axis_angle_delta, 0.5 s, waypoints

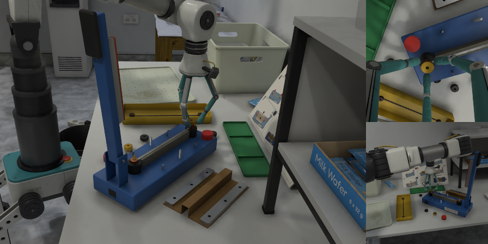R 334 -631 798, 0 0 -100, -91 42 0, 30, tips 0 -21 199, 19 11 199, -19 11 199. Base. Camera -184 -1440 1282, 46 76 -45, 87 -50 4

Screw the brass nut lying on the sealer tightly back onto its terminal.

position: -0.1 -0.1 0.0; rotation: -0.28 0.10 0.95 1.1; gripper: 2.2; thumb: 0.0 0.4 0.0; index: -0.4 -0.2 0.0; middle: 0.4 -0.2 0.0
base: 0.0 0.0 0.0
